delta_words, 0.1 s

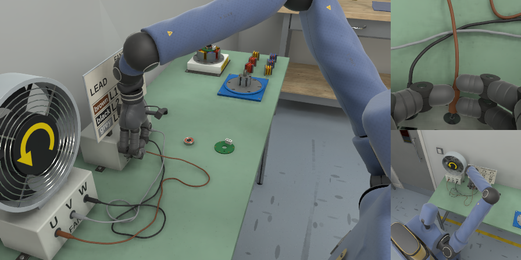R -172 621 791, 0 100 0, -28 0 -96, 1, tips 0 -13 158, 15 9 159, -15 11 160. Base. Camera 1517, 0 57 82, 100 1 0

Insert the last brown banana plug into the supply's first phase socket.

R left 7 away 3 tipaway 0 close 1t500522483i500482488m500479487 B500500500
